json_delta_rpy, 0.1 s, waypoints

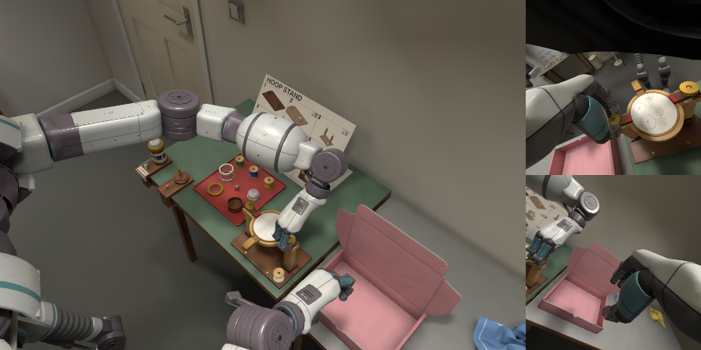R 667 -325 323, 34 3 -94, 88 34 33, 56, tips 21 20 153, 30 96 155, 6 96 154. L 706 -61 183, -2 2 -100, 88 47 -1, 25, tips 21 -34 153, 34 -80 154, 9 -80 154. Base. Camera 430 -628 1164, 22 62 -75, 93 -36 -3

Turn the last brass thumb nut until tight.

{"right": {"position": {"x": -0.1, "y": 1.5, "z": 1.1}, "rotation": {"roll": -0.1, "pitch": 0.0, "yaw": 0.0}, "grip": 0.46, "thumb": {"thumb_x": 0.0, "thumb_y": 0.3, "thumb_z": 0.0}, "index": {"index_x": 0.0, "index_y": 0.2, "index_z": 0.0}, "middle": {"middle_x": 0.0, "middle_y": -0.5, "middle_z": 0.0}}, "left": {"position": {"x": -0.5, "y": 0.9, "z": -0.2}, "rotation": {"roll": -0.5, "pitch": -0.5, "yaw": 45.6}, "grip": 0.26, "thumb": {"thumb_x": 0.0, "thumb_y": 3.0, "thumb_z": 0.0}, "index": {"index_x": 0.0, "index_y": -3.7, "index_z": 0.0}, "middle": {"middle_x": 0.0, "middle_y": -2.7, "middle_z": 0.0}}}
